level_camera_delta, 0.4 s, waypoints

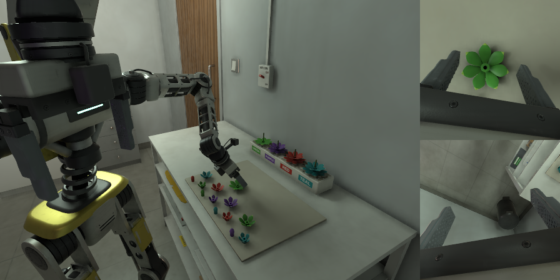R -152 133 247, 0 100 0, 38 0 92, 110. L 88 523 773, 50 84 22, 40 0 -92, 83. Base. Camera 583, -2 41 91, 100 5 0

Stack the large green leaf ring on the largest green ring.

R500500500 L501534500500500500500 B500500500
